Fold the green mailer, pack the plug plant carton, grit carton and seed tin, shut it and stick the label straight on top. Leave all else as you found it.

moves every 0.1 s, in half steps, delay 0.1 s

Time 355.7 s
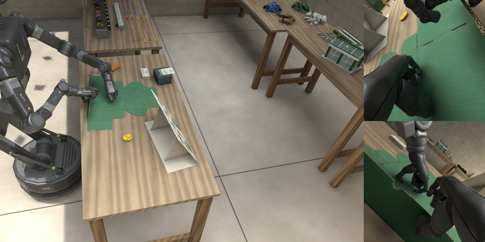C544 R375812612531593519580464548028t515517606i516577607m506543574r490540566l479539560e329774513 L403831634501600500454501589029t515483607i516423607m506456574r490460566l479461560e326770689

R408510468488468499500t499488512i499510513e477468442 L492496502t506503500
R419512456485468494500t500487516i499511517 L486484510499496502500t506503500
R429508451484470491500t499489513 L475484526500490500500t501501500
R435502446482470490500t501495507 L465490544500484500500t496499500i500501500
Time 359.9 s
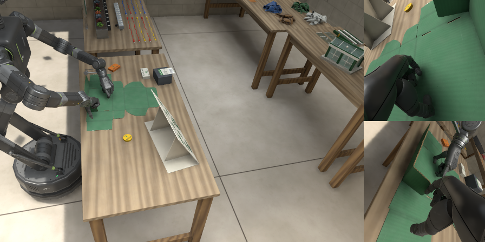C544 R388813586514599502491499600051t515502625i514592626m506543574r490540566l479539560e356722506 L395831644501600500443501582029t515483607i516423607m506456574r490460566l479461560e315773701

R486510573496482512500i500502499
R468514568497490508500e532502552
R450516555e529488547 Lt501502500
R439520543e521484534
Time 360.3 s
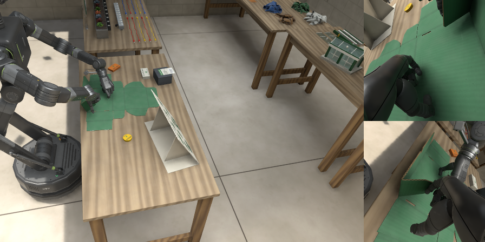C544 R381816600508600501482500598052t515502625i514593625m506543574r490540566l479539560e363723517 L395831644501600500443501582029t516483607i516423608m506456574r490460566l479461560e315773701

R432528528i501501500e513498526
R455514513e501508503
R508478488e485506473
R551448462
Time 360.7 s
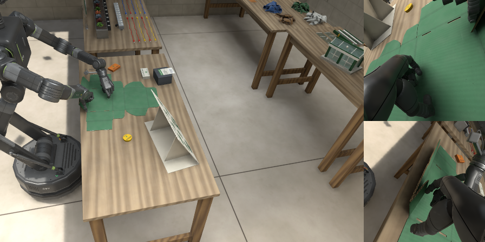C544 R374817602508600501482500598052t515502625i515593625m506543574r490540566l479539560e363723518 L395831644501600499443501582029t516483607i516422608m506456574r490460566l479461560e315773701

R556444439500504500500i500499501
R550464449502508501500t500502499i500493494
R546494493503510499500t500506494i500487486 Lt501502501
R556512521503508499500t500511487i501488483
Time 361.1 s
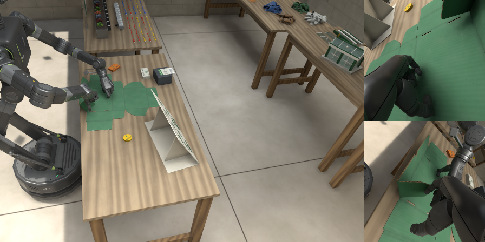C544 R384810594508600502487499599045t515504623i515585620m506543574r490540566l479539560e359723509 L395831644501600500443501582029t516483607i516422607m506456574r490460566l479461560e315773701

R571514517504508501500t500512484i500495491
R583508496504508501500t500504491i501497495e506526516
R585506483504508501500t500504493i500498498e506522516
R585508483503508499500t500502500i500497499m500500499
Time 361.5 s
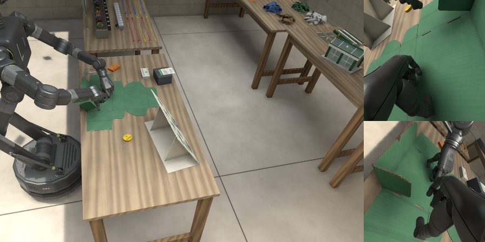C544 R399812595508600505492496600032t515514610i516578608m506543574r490540566l479539560e361729514 L395831644501600500443501582029t516484607i516422608m506456574r490460566l479461560e315773701

R586514484503508499500t500501498i500500499m500501500
R583524489503508499500t500501499m500501500
R579534491503508499500m500500501
R564550495503508499500 Li499497501
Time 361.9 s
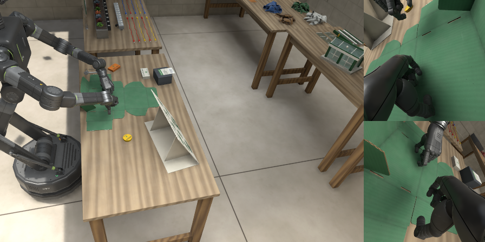C544 R416817593508599507498494600030t516516607i516577608m506544574r490540566l479539560e363737522 L395831644501600500443501582029t516484607i516422608m506456574r490460566l479461560e315773701

R543566501504508498500
R520562502504506498500e500544539 Lt501502500
R507536500501504498500
Li499498501
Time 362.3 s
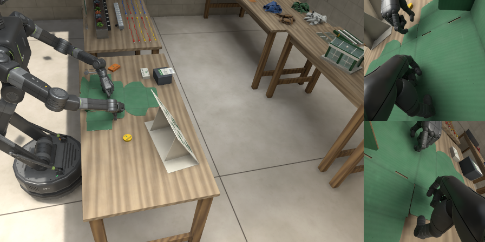C544 R422828593508599509502491600029t516517607i516578607m506544575r490540566l479539560e363746530 L395831644501600500443501582029t516484607i516422607m506456574r490460566l479461560e315773701

hold
hold
R502500501
hold
R500506500
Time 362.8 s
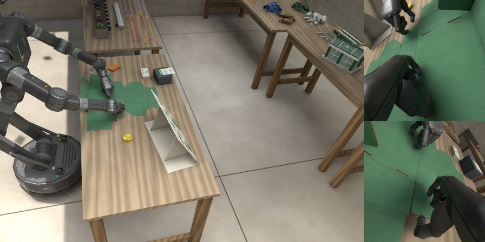C544 R422828593509599508502491600029t516517607i516578607m506544575r490540566l479539560e363746530 L395831644501600500443501582029t516484607i516422607m506456574r490460566l479461560e315773701

R500518500
R498522503 Lt500502501i499499502
R497514515
R497500515507500500500
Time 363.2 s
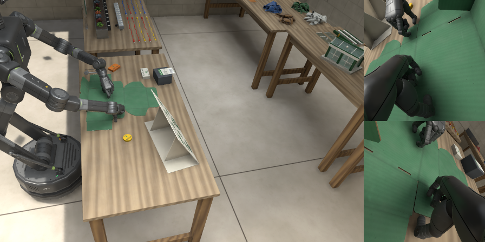C544 R422831593509599508502491600029t515517607i516578607m506544575r490540566l479539560e363748532 L395830644501600500443501582030t516484607i516422608m506456574r490460566l479461560e316773701

R496490509522498500500t501500500
R498480503534496499500
R499474502540496498500
R498470503540496498500 Li499498501
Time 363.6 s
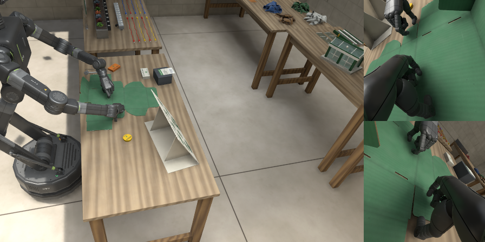C544 R422827594509596528500472596030t516515608i516578607m506544575r490540566l479539560e359753530 L395830644501600500443501582030t516484607i516423608m506456574r490460566l479461560e315773701

R497468505540496498500t501501499e477540501 Lt499501500
R496466509537496499500e478536507
R494464515530498499500t501502498e483528503
R493460524522498500500e486518495
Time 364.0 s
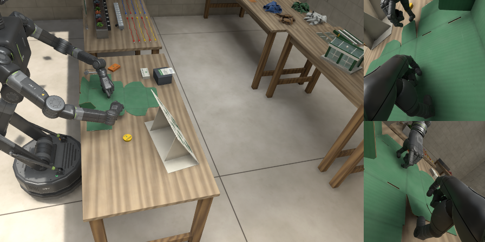C544 R421820595509586550498450586030t516515607i516578607m506544575r490540566l479539560e355759529 L395830644501600500443501582030t516484607i516423608m506456574r490460566l479461560e315773701

R492460533e488512492
R491460545e491506492 Lt499500500
R491464552
R491476559500500500500
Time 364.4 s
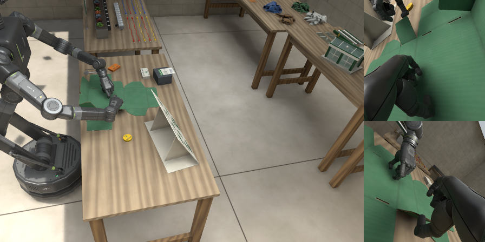C544 R420812602508584554498446584027t516519606i516578607m506544575r490540566l479539560e354760527 L395831644501600500443501582029t516484607i516422608m506456574r490460566l479461560e315773701

R493490566496500499500t501498500 Li499499500
R493504573490502500500
R492520582482502502500t500496501 Li500499501
R490530585477502501500t500496501e524488546 Li500500501
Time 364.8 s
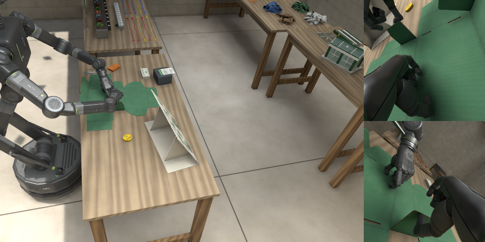C544 R418812615508588548498452588028t517518606i516578607m506544575r490540566l479539560e356759532 L395831644501600500443501582029t516483606i516422607m506456574r490460566l479461560e315773701

R490536581473502501500e525484551
R489550568473502501500t500498500e522488559
R492562553476502500500
R496560538478502500500t499499500 Lt500502501i500501501
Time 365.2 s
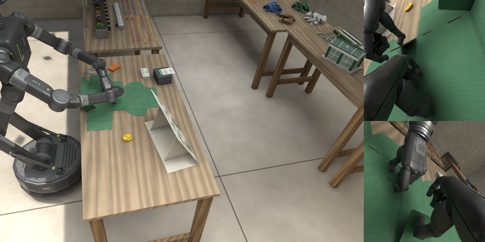C544 R416822629508595531500469595031t517515607i516578607m506544575r490540566l479539560e361757544 L395831644501600500443501582029t516483607i516422607m506456574r490460566l479461560e315773701

R498544520486502500500t499500500
R501508498493502500500
R504462473
R511436456
